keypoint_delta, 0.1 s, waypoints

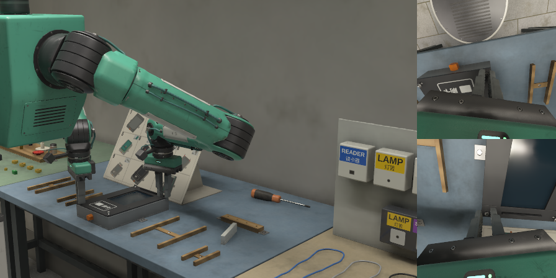R -140 582 1702, 1 100 1, -87 0 48, 17. L -386 582 1650, 0 100 0, -43 0 90, 8. Base. Camera 638, 0 23 97, 100 0 0

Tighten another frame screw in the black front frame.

R500500502504499524497500470 L499502499503499495496499509 B500500500
